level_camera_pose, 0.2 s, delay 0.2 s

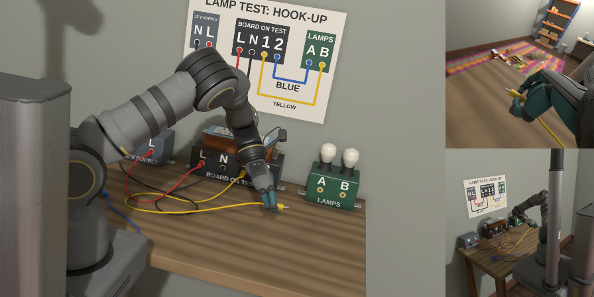R 187 512 1024, 47 88 1, -3 3 -100, 3, tips 15 27 91, 16 48 92, 6 37 55. Base. Camera 596, 5 35 93, 99 -13 0
R547628506547588501497503400003t500500500i500500500m500500500 B500500500

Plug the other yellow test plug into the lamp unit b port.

R547627506547588501497503400000t500502499i501497499
